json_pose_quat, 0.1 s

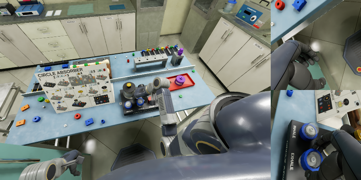R 411 -161 89, -3 -6 -100, 53 85 -6, 48, tips 16 15 124, 24 78 125, 6 78 125, -10 43 56, -22 42 51. L 157 252 93, -47 0 -88, -88 0 47, 40, tips 15 -19 124, 21 -75 125, 4 -74 126, -12 -75 122, -27 -77 109. Base. Head -18 56. Camera 98 -22 738, 53 -17 -83, -31 -95 0
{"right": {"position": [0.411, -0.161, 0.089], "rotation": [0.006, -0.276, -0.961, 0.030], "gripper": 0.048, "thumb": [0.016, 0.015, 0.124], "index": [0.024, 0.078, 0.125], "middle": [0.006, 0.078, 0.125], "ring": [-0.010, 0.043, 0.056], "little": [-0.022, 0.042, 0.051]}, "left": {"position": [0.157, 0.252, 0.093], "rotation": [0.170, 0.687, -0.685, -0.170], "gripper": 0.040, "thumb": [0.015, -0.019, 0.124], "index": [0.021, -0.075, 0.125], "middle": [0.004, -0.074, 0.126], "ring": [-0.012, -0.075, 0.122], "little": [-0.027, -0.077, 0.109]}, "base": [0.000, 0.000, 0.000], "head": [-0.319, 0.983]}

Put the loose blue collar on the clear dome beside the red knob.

{"right": {"position": [0.412, -0.159, 0.087], "rotation": [0.004, -0.276, -0.961, 0.027], "gripper": 0.034, "thumb": [0.017, 0.029, 0.122], "index": [0.023, 0.071, 0.124], "middle": [0.006, 0.072, 0.124], "ring": [-0.011, 0.042, 0.056], "little": [-0.021, 0.041, 0.051]}, "left": {"rotation": [0.170, 0.687, -0.686, -0.170], "thumb": [0.015, -0.019, 0.125], "index": [0.021, -0.074, 0.126]}}
